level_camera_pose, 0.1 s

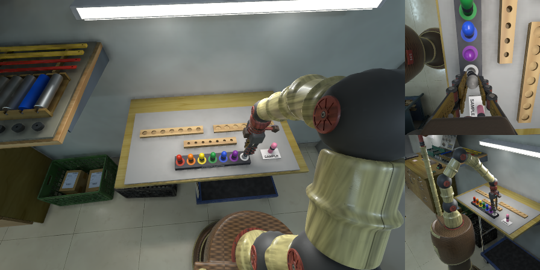R 222 748 415, 1 100 1, -9 0 100, 25. Camera 861, 0 83 55, 100 0 0
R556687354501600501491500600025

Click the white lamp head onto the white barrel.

R555687353501600500491500600000
